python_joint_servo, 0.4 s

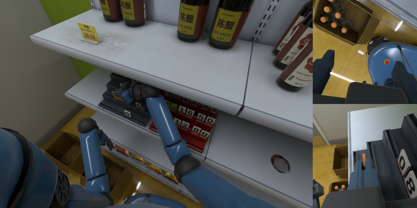R joints -40 34 88 31 -69 -33, 534 310 1052, 25 84 -48, 97 -26 5, 4. L joints 32 -5 115 0 -110 -28, 349 386 786, 0 -1 -100, 7 -100 1, 94. Torso joints 636. Base. Head 13 51. Camera 105 17 1556, 62 14 -77, 22 -98 0
right.servo_j([-0.705, 0.598, 1.541, 0.537, -1.206, -0.578])
right.gripper.move(0.004)
left.servo_j([0.567, -0.081, 2.001, 0.005, -1.921, -0.497])
left.gripper.move(0.094)
torso.move(0.636)
base.move(0.000, 0.000, 0.000)
head.move(0.221, 0.886)

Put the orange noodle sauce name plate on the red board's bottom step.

right.servo_j([-0.601, 0.396, 1.886, 0.594, -1.385, -0.574])
right.gripper.move(0.000)
